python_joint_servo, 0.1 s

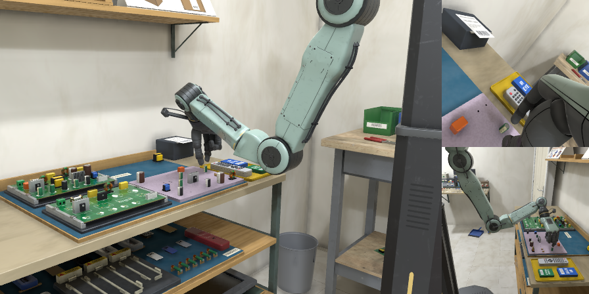R joints 7 17 102 -41 -106 64, 575 -191 74, 0 -5 -100, 5 -100 5, 11, tips 20 35 149, 21 78 151, 8 52 90, -14 49 79. Torso joints 678. Base. Camera -158 1022 418, 47 -86 -21, -87 -49 1
arm.servo_j([0.120, 0.296, 1.779, -0.721, -1.849, 1.117])
arm.gripper.move(0.011)
arm.move_thumb(0.020, 0.035, 0.149)
arm.move_index(0.021, 0.078, 0.151)
arm.move_middle(0.008, 0.052, 0.090)
arm.move_ring(-0.014, 0.049, 0.079)
torso.move(0.678)
base.move(0.000, 0.000, 0.000)

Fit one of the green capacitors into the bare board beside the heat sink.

arm.servo_j([0.122, 0.296, 1.775, -0.729, -1.848, 1.125])
arm.move_thumb(0.020, 0.035, 0.148)
arm.move_index(0.021, 0.079, 0.150)
